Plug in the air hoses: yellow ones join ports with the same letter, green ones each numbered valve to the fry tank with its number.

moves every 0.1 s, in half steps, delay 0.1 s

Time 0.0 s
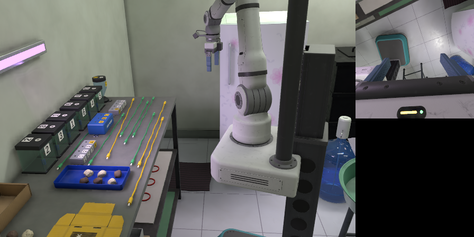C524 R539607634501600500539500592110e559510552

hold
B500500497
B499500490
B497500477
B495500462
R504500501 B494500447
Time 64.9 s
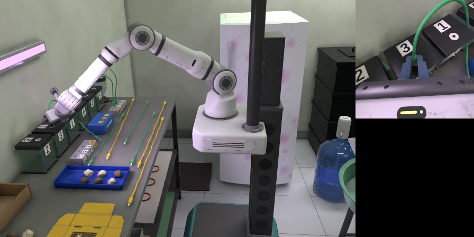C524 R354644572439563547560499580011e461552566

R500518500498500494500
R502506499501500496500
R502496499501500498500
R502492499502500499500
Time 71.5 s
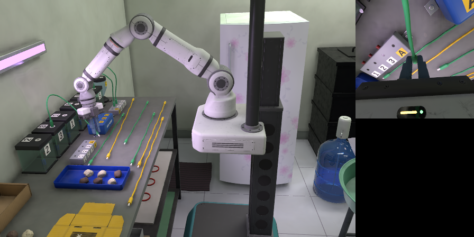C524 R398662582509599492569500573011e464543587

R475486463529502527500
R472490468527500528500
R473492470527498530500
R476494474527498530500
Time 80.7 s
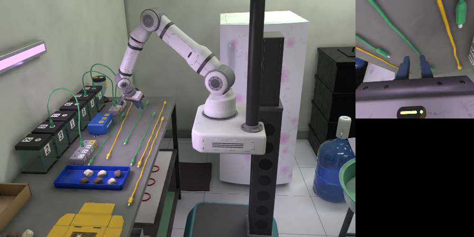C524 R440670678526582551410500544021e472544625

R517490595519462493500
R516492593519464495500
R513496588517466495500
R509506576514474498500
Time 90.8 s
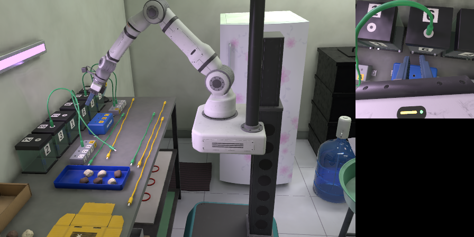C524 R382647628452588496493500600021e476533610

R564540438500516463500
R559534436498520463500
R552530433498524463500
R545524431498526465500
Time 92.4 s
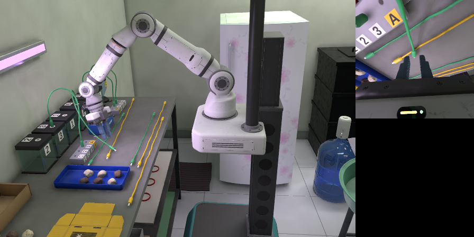C524 R414667573527594482556500583021e463544587

hold
hold
R502498501
hold
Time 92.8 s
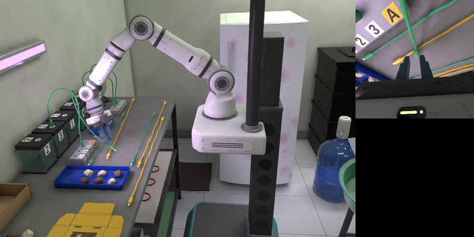C524 R415668572529594481556500583021e462546586

R502502499
R506514500
R512528499
R513534496
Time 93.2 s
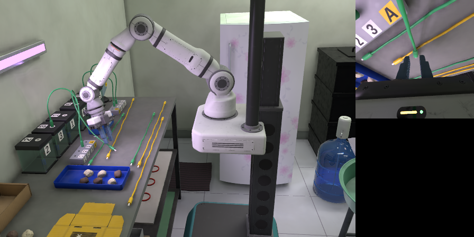C524 R416671571529594481556500583021e461547586

R513532494
R509524495
R505518496
hold
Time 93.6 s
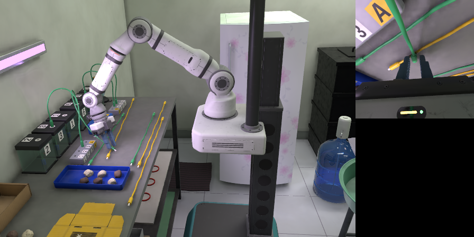C524 R418676571529594481556500583021e460549585

R502504499
hold
R502500499500500500479
hold
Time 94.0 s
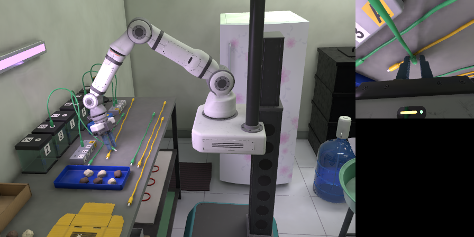C524 R418677571529594481556500583021e460549585

hold
hold
hold
hold
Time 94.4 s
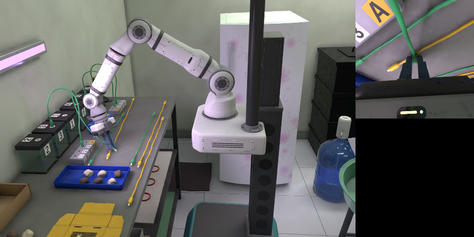C524 R418677570529594481556500583011e460549585

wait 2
R499476511501498502500
R501452525502492506500
R502442558505484511500
R502450589511476516500
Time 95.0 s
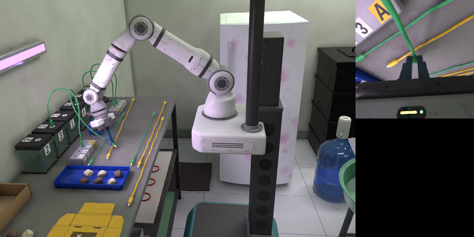C524 R418670576526595484552501586011e464543588

R500464610512470520500
R501472620512468521500
R502482624510468522500
R502484624510470522500
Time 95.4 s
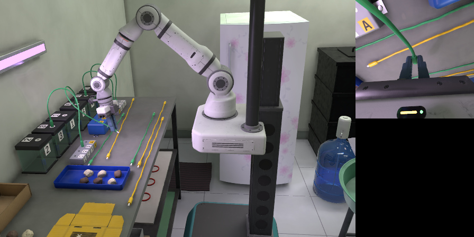C524 R418664599514599494532501595011e471536596

R500488623508470523500
R500488623507470523500
R500490623505470524500
R498488623505472524500
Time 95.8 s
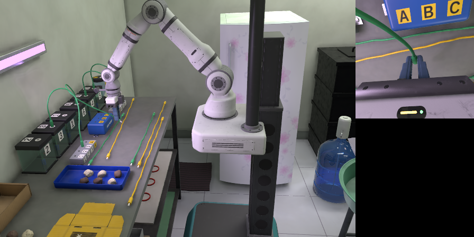C524 R418662620501600499514501599011e476533605

R497488621503472524500
R495488620503472524500
R495488620501472525500
R494490618499474525500
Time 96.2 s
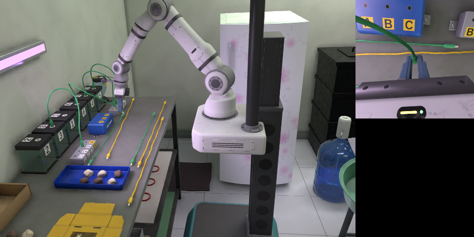C524 R416659647482598498492501600011e482532620

R494492618497474528500
R494494618497474528500
R492494619496474528500
R492498617494474529500
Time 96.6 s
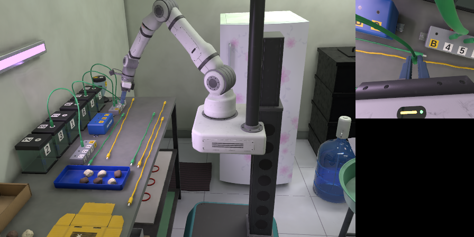C524 R415658671466593490475501597011e486537635

R489500615492474531500
R486500612490476532500
R480498604489478534500
R474498593487478535500
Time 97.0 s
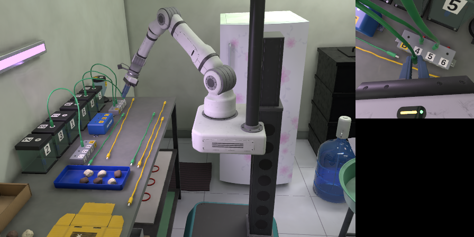C524 R411658693449583476459501591011e488550653

R467498580487480533500
R463500567484482532500
R463506546485486527500
R469516530488490522500
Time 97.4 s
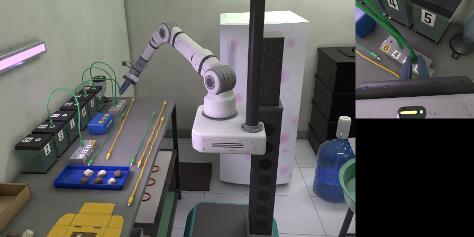C524 R404659707437567461447501585011e488570666

R479520514494496514500
R490522507496498507500
R497514503
hold
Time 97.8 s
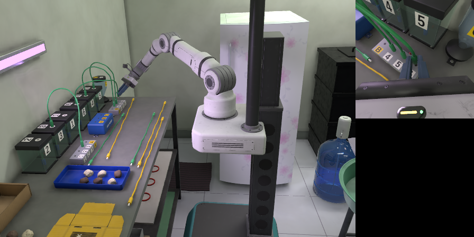C524 R401663709434561457445500584011e487580669

hold
hold
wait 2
R498504499
R496510499
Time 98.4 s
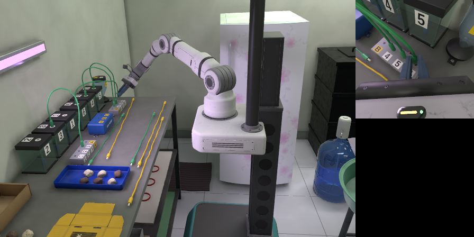C524 R401663709434562457445500584011e486580669

R496514499
R498512499
R499512498502500499500
R500514500
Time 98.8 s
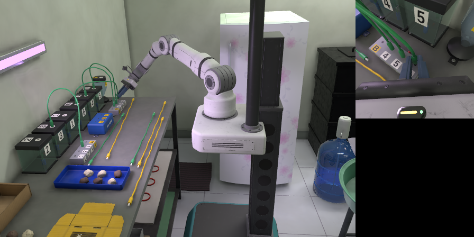C524 R401666709434562457445500584011e486581669

R500524500501500498500
R500530500501500496500
R498538499503500495500
R498542499502500493500
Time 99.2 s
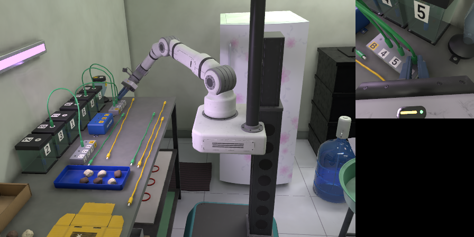C524 R401668709435562457445500583011e485583669

R498546499502502493500
R498542499
hold
R498538499
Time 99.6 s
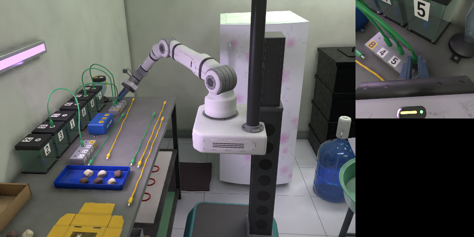C524 R401669709434562457445500584011e485585670

R500526500503500495500
R500512500501500498500
R500502500499500498500
R500496500500500500500
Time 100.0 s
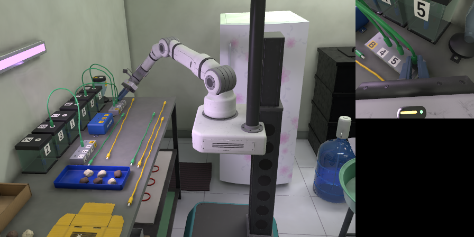C524 R401669709434562457445500584011e485584670

R500494500
hold
hold
R500494500499500502510
hold
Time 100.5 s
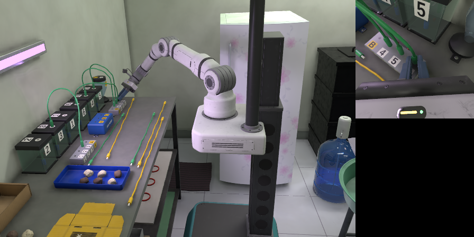C524 R401669709435563457445500584011e485584669

hold
hold
R507494504
R520480511
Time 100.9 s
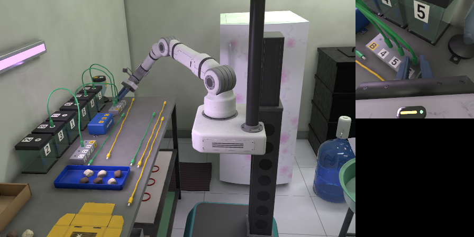C524 R401669709434562457445500584021e486583670

R534470517503498495500
R546472516509492487500
R546482508515484479500
R539498499518480474500
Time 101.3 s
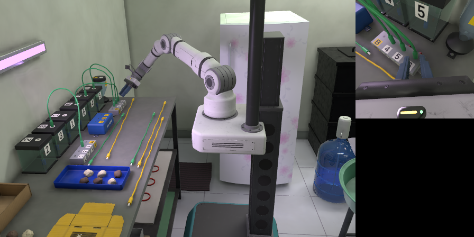C524 R408663712439567457442500582021e489577670

R532508497521480473500
R530512498523480473500
R529508498524480474500
R529508500524480474500
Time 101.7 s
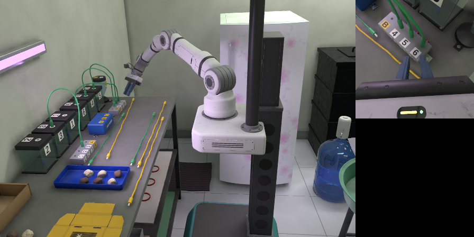C524 R414664712458582461431500573021e487573667

R526508503526480474500
R524506504526478476500
R520504503527478478505
R516502506527478478500
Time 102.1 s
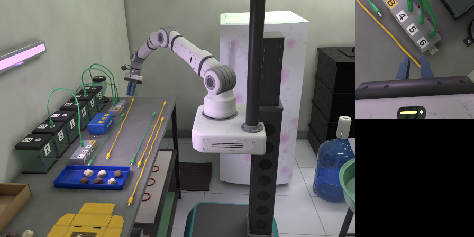C524 R419666712475592470423500563021e485570664

R514502504529480479500
R514504506530480481500
R512502507531478483500
R509502508531478483500
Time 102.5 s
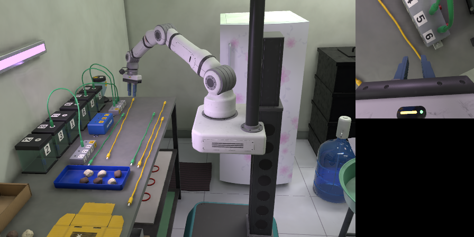C524 R422666714493599490413499549026e481564657

R506502507531478483500
R507502509531478485500
R509502508532478487500
R507502510530478489500
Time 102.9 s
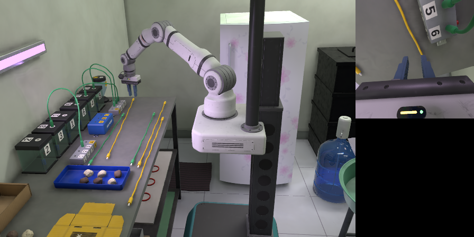C524 R424667715504599511406500535026e478560652

R507500509531476491500
R507500510531476491500
R505500511533476493500
R503500512532476495500
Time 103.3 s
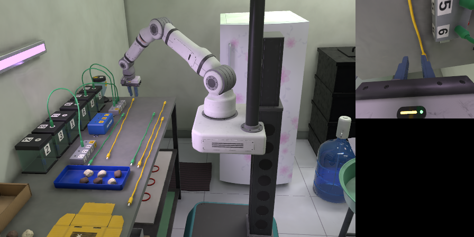C524 R425667717506594533402500519026e477556647

R501498510530474496500
R496494509530472498500
R492498509530472498500
R486500508529470500500
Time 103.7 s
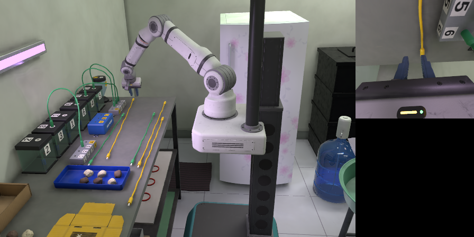C524 R425667719500585552400500500026e477553644

R482510511523472502500
R483524515515480502500
R490526515509490502500
R496516509
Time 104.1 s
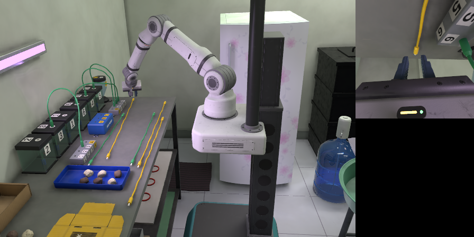C524 R422670721489577563401500484026e476556645

hold
hold
hold
R495512512499498498500
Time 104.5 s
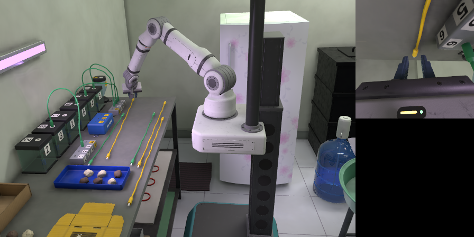C524 R421671722489576563401500483026e475556645

R493524521
R493530525
R494526523
R497518518
